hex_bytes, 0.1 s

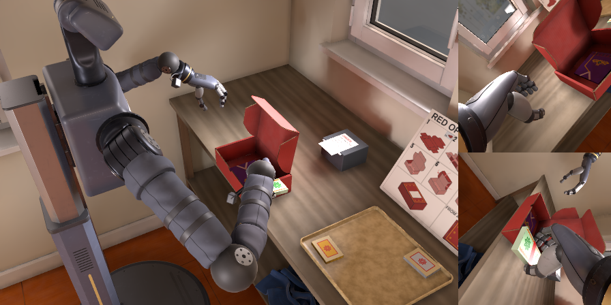R 69 945 994, 41 88 24, -43 -4 90, 52, tips 14 11 124, 21 79 125, 4 77 125, -12 72 122, -27 90 109. L -98 874 1351, 17 98 2, -98 17 -9, 44, tips 15 -17 125, 21 -76 126, 4 -76 125, -12 -77 122, -28 -79 109. Base. Camera 1808, -3 63 78, 100 5 0

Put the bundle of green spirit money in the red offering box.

81B91A8038008008009CC800800800800800800800800800800800800800800800800800800800800800899800800800800800800800800800800800800800800800800800800
